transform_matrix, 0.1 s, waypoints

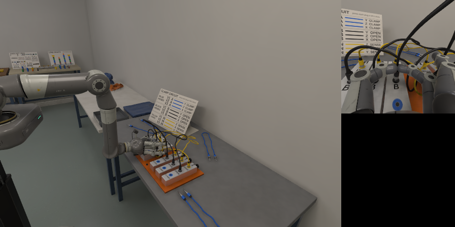R 724 208 963, 96 26 -7, 27 -96 4, 0, tips 0 -14 159, 30 95 176, 0 8 161, -30 94 176. Base. Camera 565 -812 1619, 21 89 -41, 98 -22 3
matrix: 0.059 0.267 0.962 0.724 0.061 -0.963 0.263 0.208 0.996 0.043 -0.073 0.963; gripper: 0.000; thumb: 0.000 -0.014 0.159; index: 0.030 0.095 0.176; middle: 0.000 0.008 0.161; ring: -0.030 0.094 0.176
base: 0.000 0.000 0.000

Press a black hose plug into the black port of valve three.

matrix: 0.096 0.268 0.958 0.722 0.083 -0.962 0.261 0.207 0.992 0.055 -0.115 0.953; thumb: 0.000 0.003 0.147; middle: 0.000 -0.017 0.142
